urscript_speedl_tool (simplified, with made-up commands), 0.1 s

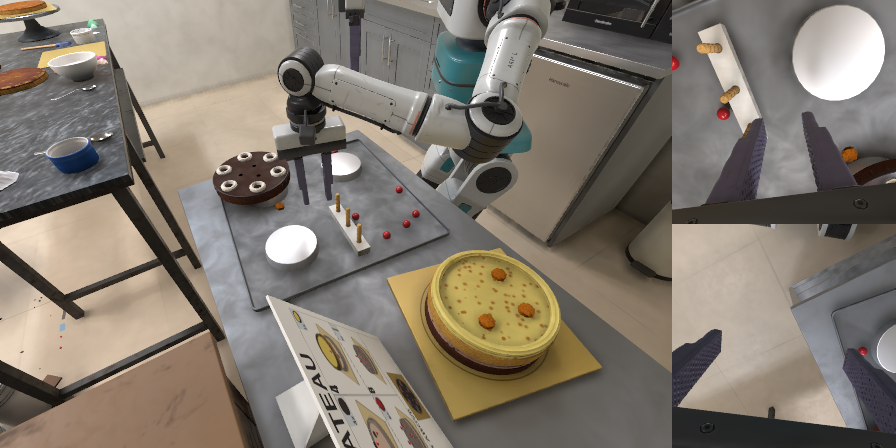R 43 327 1000, 0 100 0, -8 0 -100, 128. L -62 446 530, 1 100 0, -97 1 -23, 38. Base. Camera 545, -3 71 70, 100 5 0

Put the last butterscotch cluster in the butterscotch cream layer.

right: speedl(in_tool([0.000, 0.000, 0.000, 0.00, 0.00, 0.00]), a=5)
right: rq_move(0)
left: speedl(in_tool([-0.209, 0.166, 0.025, 0.01, -0.02, -0.82]), a=5)
left: rq_move(178)
set_base([0.000, 0.000, 0.00])
